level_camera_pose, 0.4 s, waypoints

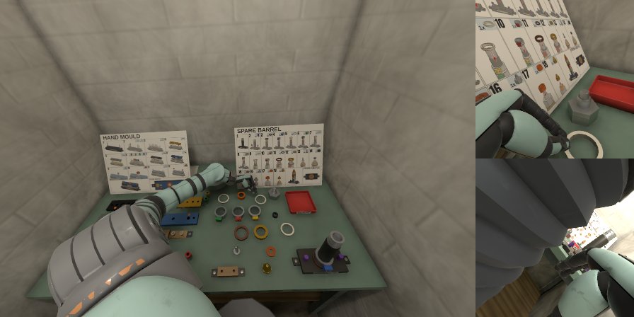R 214 625 -122, -2 93 36, -20 -36 91, 81, tips 13 -10 103, 18 89 104, 3 90 105. L 48 597 493, 55 70 -45, -63 0 -78, 0, tips 12 -34 104, 14 -43 105, 5 -37 57. Base. Head 45 36. Camera 637, -3 63 78, 100 5 0
R553656220498593536480464591081t500500500i500500500m500500500 L512649373555570455437500422000t500500500i500500500m500500500 B500500500 E500500

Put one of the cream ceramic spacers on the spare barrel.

R553656219498593536481464591081 L514651372555570455437499422046t500533500i499465500m500500505
